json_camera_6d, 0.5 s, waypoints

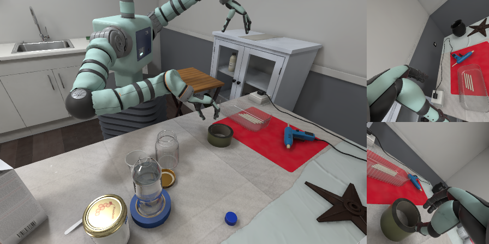R 101 -22 723, 31 82 48, 93 -16 -33, 32, tips 12 17 105, 18 62 105, 3 62 105. L 223 -393 795, -3 82 57, -98 -14 16, 81, tips 13 10 103, 18 -89 104, 3 -90 105. Camera 503, 3 -82 -57
{"right": {"position": [0.101, -0.022, 0.723], "rotation": [0.195, -0.553, 0.810, 0.929, -0.161, -0.333], "gripper": 0.032, "thumb": [0.012, 0.017, 0.105], "index": [0.018, 0.062, 0.105], "middle": [0.003, 0.062, 0.105]}, "left": {"position": [0.223, -0.393, 0.795], "rotation": [-0.216, 0.549, -0.807, -0.976, -0.145, 0.162], "gripper": 0.081, "thumb": [0.013, 0.010, 0.103], "index": [0.018, -0.089, 0.104], "middle": [0.003, -0.090, 0.105]}}

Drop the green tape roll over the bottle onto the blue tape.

{"right": {"position": [0.110, -0.002, 0.750], "rotation": [0.199, -0.554, 0.808, 0.927, -0.160, -0.338], "gripper": 0.034, "thumb": [0.012, 0.016, 0.105], "index": [0.018, 0.063, 0.105], "middle": [0.003, 0.063, 0.105]}, "left": {"position": [0.222, -0.394, 0.795], "rotation": [-0.216, 0.548, -0.808, -0.976, -0.144, 0.163], "gripper": 0.081, "thumb": [0.013, 0.010, 0.103], "index": [0.018, -0.089, 0.104], "middle": [0.003, -0.090, 0.105]}}
